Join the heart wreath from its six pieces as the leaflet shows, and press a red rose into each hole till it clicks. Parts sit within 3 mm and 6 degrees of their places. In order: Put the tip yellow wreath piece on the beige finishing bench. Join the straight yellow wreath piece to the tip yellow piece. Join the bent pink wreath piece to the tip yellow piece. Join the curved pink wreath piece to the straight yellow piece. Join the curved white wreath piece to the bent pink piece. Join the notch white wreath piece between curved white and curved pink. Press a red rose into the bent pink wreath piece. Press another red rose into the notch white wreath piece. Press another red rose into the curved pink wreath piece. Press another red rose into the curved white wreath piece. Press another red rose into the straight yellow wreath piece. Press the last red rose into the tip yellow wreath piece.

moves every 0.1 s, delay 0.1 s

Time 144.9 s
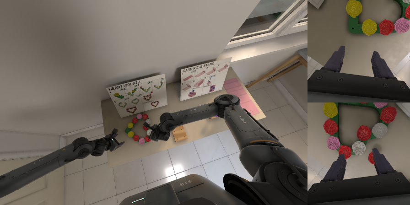C569 R495700268471595512539500592065e582618289 L438703257520596521572500431066e367592210

R550500515500506500500 L549504515e526519543
R551501515500506499500 L550504514
R550500515500507499500 L549504514
R550500515500507499500 L549505514
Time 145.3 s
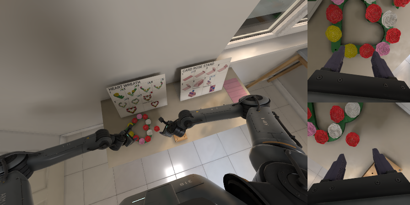C569 R518700275474595515548500588065e605609284 L460705263520596521572500431066e379601228

R551500515500506500500 L549505514
R550500515499506500500 L549504515
R550501514499506499500 L549504514
R547500514500506499500 L546503514
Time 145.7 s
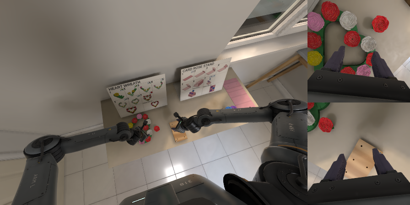C569 R540700282476596516556500583065e624598275 L483707270520596521572500431066e396610242

R543500513500506500500 L542503512
R535500510500505500500 L533503509
R525500507500503500500 L524502507e523503511
R514500504500502500500 L513501504
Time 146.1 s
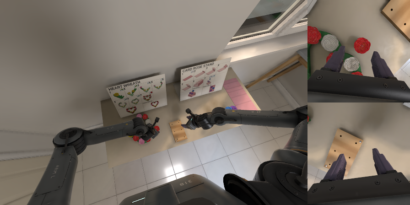C569 R558700287478596518563500578065e635589265 L500708274520596521572500431066e413616250

R507500503 L506500503
L502500501
R500501500
L500500500
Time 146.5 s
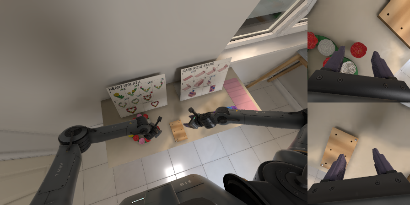C569 R561700288478596518564500577065e637586263 L503709275520596521572500431066e417616252

hold
L500502500
L500509499
L499518499
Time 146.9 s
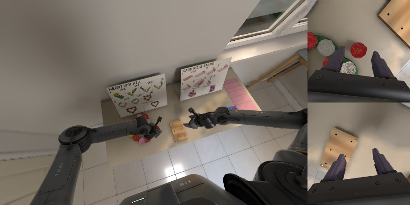C569 R561700288478596518564500577065e637587263 L503709275520596522572501431066e417616252

L499521499
L500520499
L500514500
L500507500
